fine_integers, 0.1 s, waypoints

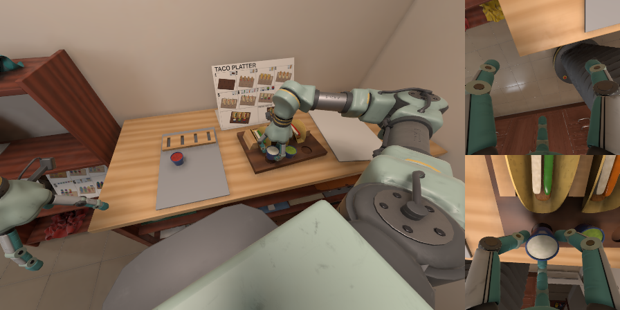R 376 -381 75, 0 0 -100, -66 -75 0, 47, tips 0 -32 146, 27 15 146, -27 15 146. L 381 260 168, 0 0 -100, 0 -100 0, 142, tips 0 82 147, 71 -41 147, -71 -41 147. Base. Head -29 50. Camera 92 -38 554, 56 -31 -77, -48 -88 0
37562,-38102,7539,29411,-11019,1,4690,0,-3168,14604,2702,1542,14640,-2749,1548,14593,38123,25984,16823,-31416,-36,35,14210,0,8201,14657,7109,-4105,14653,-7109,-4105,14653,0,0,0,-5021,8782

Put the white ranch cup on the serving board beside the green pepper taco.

37534,-38106,7077,29399,-11037,25,3251,0,-2681,14453,2129,1205,14447,-2170,1285,14428,38056,25989,16854,-31421,-35,9,14210,0,8202,14656,7109,-4105,14653,-7109,-4105,14653,34,74,-3,-4929,8787
